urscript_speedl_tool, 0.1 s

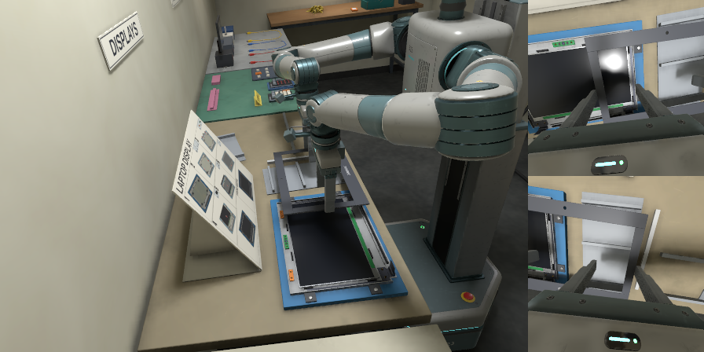R 86 587 1019, 1 100 -7, -6 7 100, 91. L 101 588 779, 0 100 9, -7 -9 99, 91. Base. Camera 660, -6 55 84, 99 11 0

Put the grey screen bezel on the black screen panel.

speedl(in_tool([0.020, -0.229, 0.016, 0.00, 0.00, 0.00]), a=5) # right
rq_move(75) # right
speedl(in_tool([0.017, -0.227, -0.021, 0.00, 0.00, 0.00]), a=5) # left
rq_move(76) # left
set_base([0.000, 0.000, 0.00])
